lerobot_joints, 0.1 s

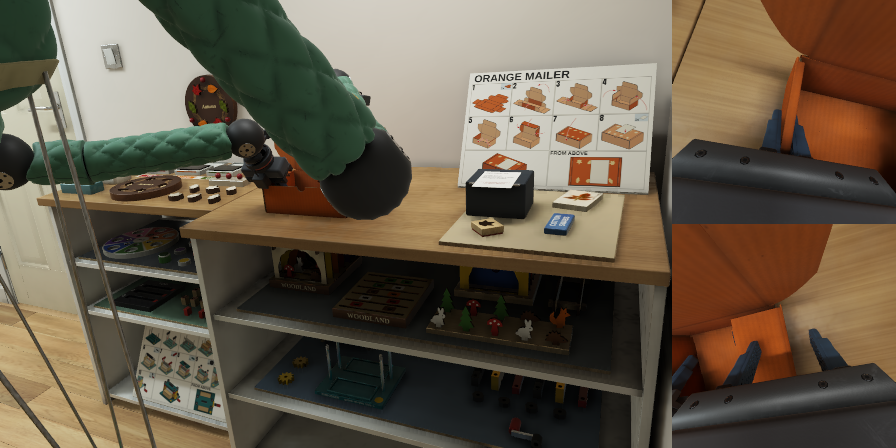R joints 26 26 -38 96 22 -80 34, 811 -168 96, 41 2 -91, 6 -100 0, 68. L joints 27 20 -53 91 2 -71 58, 794 46 27, 60 4 -80, 7 -100 0, 9. Torso joints 916. Base. Camera -278 -783 400, 80 51 -33, 50 -86 -9
{"right_j1.pos": 25.5, "right_j2.pos": 25.6, "right_j3.pos": -37.9, "right_j4.pos": 95.9, "right_j5.pos": 22.0, "right_j6.pos": -80.2, "right_j7.pos": 33.7, "right_grip.pos": 62, "left_j1.pos": 26.6, "left_j2.pos": 20.3, "left_j3.pos": -53.2, "left_j4.pos": 91.0, "left_j5.pos": 2.2, "left_j6.pos": -70.5, "left_j7.pos": 58.1, "left_grip.pos": 8, "t1.pos": 915.9, "forward.pos": 0.0, "left.pos": 0.0, "turn_left.pos": 0.0}

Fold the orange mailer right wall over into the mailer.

{"right_j1.pos": 24.7, "right_j2.pos": 25.2, "right_j3.pos": -38.5, "right_j4.pos": 95.8, "right_j5.pos": 19.6, "right_j6.pos": -77.7, "right_j7.pos": 34.5, "right_grip.pos": 64, "left_j1.pos": 26.2, "left_j2.pos": 20.3, "left_j3.pos": -53.4, "left_j4.pos": 90.7, "left_j5.pos": 0.6, "left_j6.pos": -69.4, "left_j7.pos": 58.9, "left_grip.pos": 0, "t1.pos": 915.3, "forward.pos": 0.0, "left.pos": 0.0, "turn_left.pos": 0.0}
